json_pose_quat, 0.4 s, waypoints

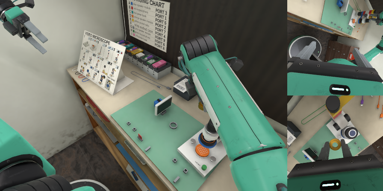R 546 -447 267, 21 -24 -95, -78 -62 -2, 33. L 405 145 406, 13 -64 -76, -17 -77 62, 110. Camera 132 -470 651, 62 40 -68, 52 -85 -3
{"right": {"position": [0.546, -0.447, 0.267], "rotation": [0.061, 0.889, -0.429, 0.150], "gripper": 0.033}, "left": {"position": [0.405, 0.145, 0.406], "rotation": [0.337, 0.935, -0.060, 0.090], "gripper": 0.110}}

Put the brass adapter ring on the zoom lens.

{"right": {"position": [0.515, -0.499, 0.275], "rotation": [0.057, 0.908, -0.383, 0.158], "gripper": 0.023}, "left": {"rotation": [0.337, 0.935, -0.060, 0.091]}}
